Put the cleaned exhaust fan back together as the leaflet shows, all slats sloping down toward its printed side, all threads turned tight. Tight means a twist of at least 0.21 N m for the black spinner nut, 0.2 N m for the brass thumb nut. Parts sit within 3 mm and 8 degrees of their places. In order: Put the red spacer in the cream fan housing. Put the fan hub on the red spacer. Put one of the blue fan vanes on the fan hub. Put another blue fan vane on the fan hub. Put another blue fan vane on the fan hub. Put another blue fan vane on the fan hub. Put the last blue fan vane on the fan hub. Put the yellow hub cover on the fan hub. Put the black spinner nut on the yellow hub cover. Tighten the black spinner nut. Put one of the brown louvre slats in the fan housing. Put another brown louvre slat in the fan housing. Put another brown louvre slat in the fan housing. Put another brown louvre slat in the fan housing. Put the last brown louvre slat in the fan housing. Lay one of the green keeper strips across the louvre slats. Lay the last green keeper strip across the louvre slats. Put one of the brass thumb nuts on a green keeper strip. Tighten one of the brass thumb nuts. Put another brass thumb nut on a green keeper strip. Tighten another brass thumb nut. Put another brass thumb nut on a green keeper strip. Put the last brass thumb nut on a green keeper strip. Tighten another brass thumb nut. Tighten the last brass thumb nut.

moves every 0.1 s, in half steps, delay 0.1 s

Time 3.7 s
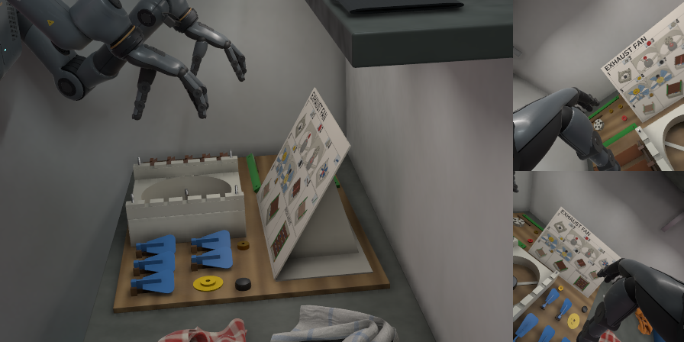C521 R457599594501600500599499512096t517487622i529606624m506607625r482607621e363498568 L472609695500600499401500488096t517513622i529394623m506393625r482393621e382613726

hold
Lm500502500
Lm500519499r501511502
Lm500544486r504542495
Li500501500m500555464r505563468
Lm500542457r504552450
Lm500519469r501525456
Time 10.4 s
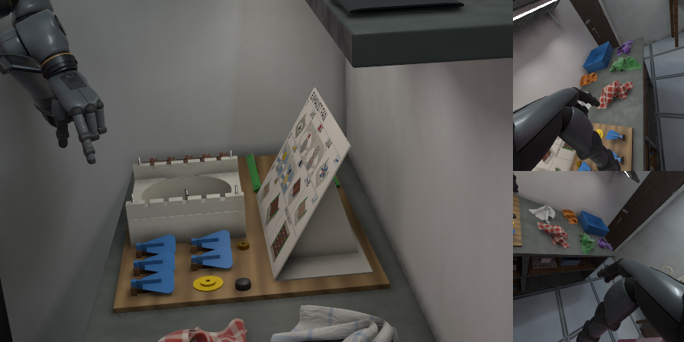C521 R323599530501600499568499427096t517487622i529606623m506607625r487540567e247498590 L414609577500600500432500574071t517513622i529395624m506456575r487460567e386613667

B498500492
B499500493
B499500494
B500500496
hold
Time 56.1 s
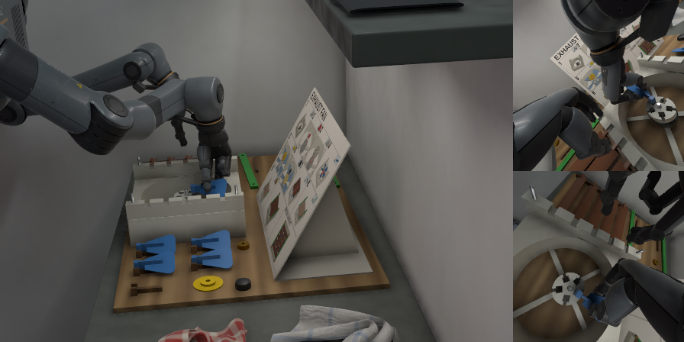C521 R467663656495588454521546586005t517527624i524548624m506549623r486543556e427598578 L458645684500600499402501520043t517483624i526423625m506423624r487460567e348619697

R501514499
R501510499
hold
hold
hold
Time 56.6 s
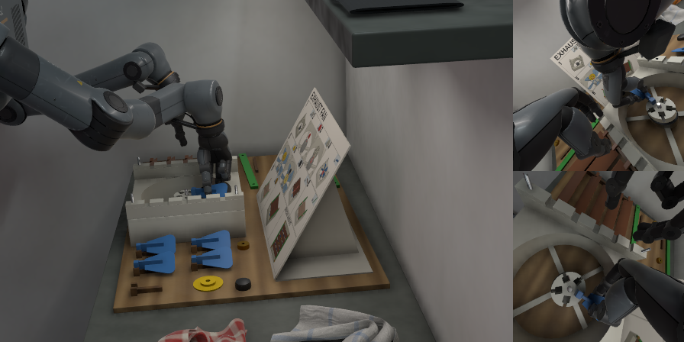C521 R467666656496587450522549584005t517527624i524548624m506549623r486543556e427598580 L458645684500600499402501520043t517483624i526423625m506423624r487460567e348619697

hold
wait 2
R500506500
R500514500
R499516501i500497499m500500501
R499514501t503511498i500498499m500500501
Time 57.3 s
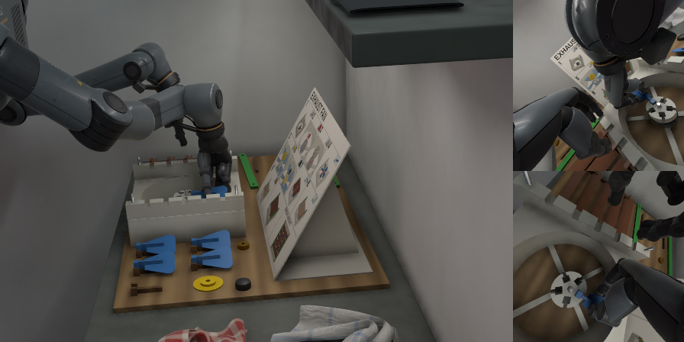C521 R467668656496587450522549584005t517527624i524548624m506549623r486543556e426598580 L458645684501600499402501520043t517483624i526423625m506423624r487460567e348619697

Rt501503500i500499500m500500499
Rt500499500i500501500m500500499
Rt500499500m500501500
Rt500499499i500502500m500502500
Rt501499499i500505501m500503500
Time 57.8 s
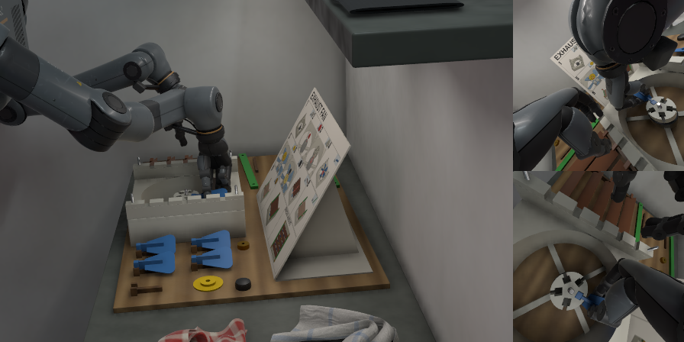C521 R467669656496587450522549584008t516524624i524547624m506550623r486543556e426599581 L458645684500600499402501520043t517483624i526423625m506423624r487460567e348619697

Rt501496500i500505500m500508501r500499502
Rt501492500i502524500m500517501r500499505
Ri502523500m500516501r500497506
Rt500498500i502517500m500512501r500498507
Rt500502500m500508501r500499505
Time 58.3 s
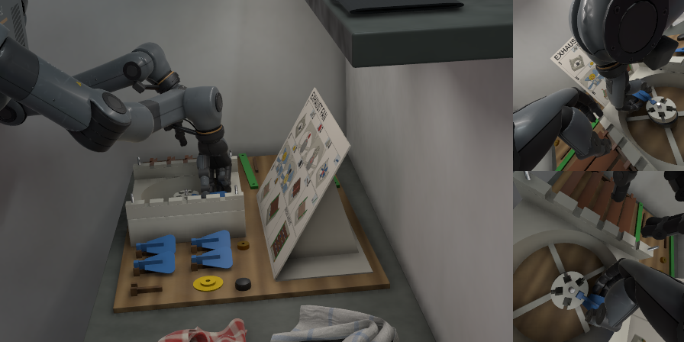C521 R467669655496587450522549584034t517516623i525568624m506565624r487540561e426599581 L458645684501600499402501520043t517483624i526423625m506423624r487460567e348619697

Rt500505500m500507501r500500502
Rt500505500r500500502
Rt500505500m500505501r500500503
Rm500505501
Rr500501503
Rm500505500r500502503
Rm500504500
hold
R504498507r500502502
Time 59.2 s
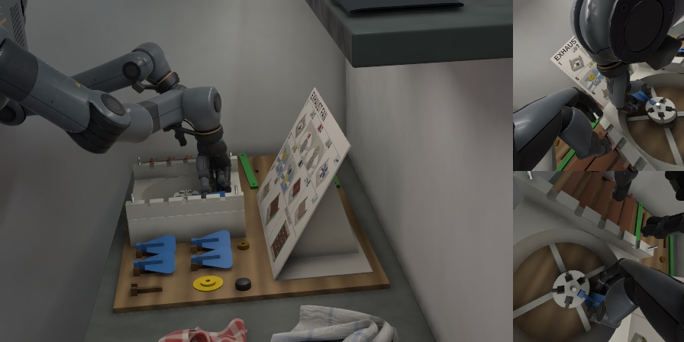C521 R467669655496587451523549584031t517523623i526571624m506572625r487539567e426599580 L458645684501600499402501520043t517483624i526423625m506423624r487460567e348619697

R505482517r500503502
R506464524m500502500e518476511
R505438520503498500500r500501501e530468494
R503422506507498499500r500499499e530476470
R487426468514490501500m500500501
